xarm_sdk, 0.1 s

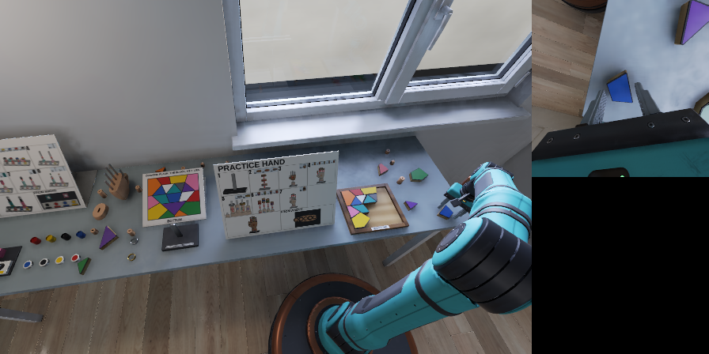R 222 -555 29, 0 0 -100, 96 26 0, 50. Camera 140 298 898, 51 -26 -82, -45 -89 1
arm.set_servo_cartesian([221.8, -555.2, 28.6, -179.8, -0.1, 105.2])
arm.set_gripper_position(389)

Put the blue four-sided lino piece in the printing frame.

arm.set_servo_cartesian([221.8, -555.1, 26.4, -179.9, 0.0, 105.2])
